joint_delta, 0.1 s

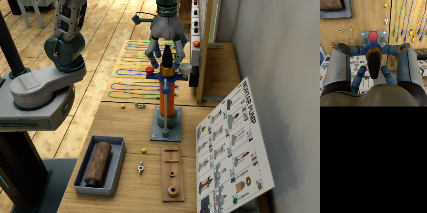R joints -37 54 16 77 0 88 -53, 567 -16 313, 0 0 -100, 81 59 0, 72, tips 0 -45 158, 46 0 158, 0 46 158, -45 0 158. Torso joints 575. Base. Camera 542 -793 794, 0 74 -67, 100 -1 -1

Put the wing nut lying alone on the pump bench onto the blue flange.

R542454499419506583498478t500513500i487500500m500487500r512500500 B500500500
